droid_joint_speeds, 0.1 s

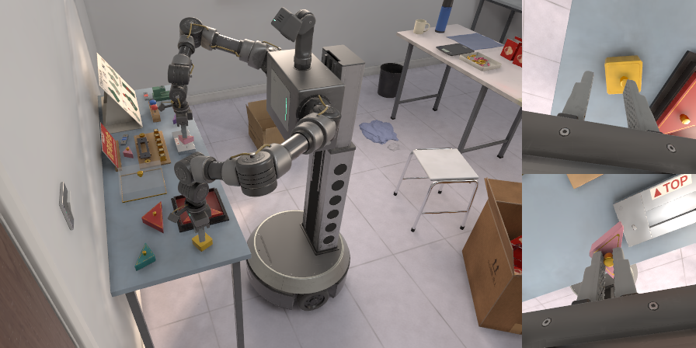R joints 110 31 -121 111 -65 9 -6, 495 -239 127, 0 0 -100, -11 -99 0, 12. L joints 99 42 -113 98 -72 4 -25, 529 336 85, 1 0 -100, 18 -98 0, 37. Torso joints 669. Base. Camera 589 1271 1096, -22 -74 -63, -96 29 0

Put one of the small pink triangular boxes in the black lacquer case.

[-0.08, -0.59, 0.18, -0.08, -0.04, 0.02, 0.18, 1.00, -0.03, -0.10, -0.02, 0.16, 0.06, -0.07, 0.26, 0.66, -0.001, 0.000, 0.000, 0.00]
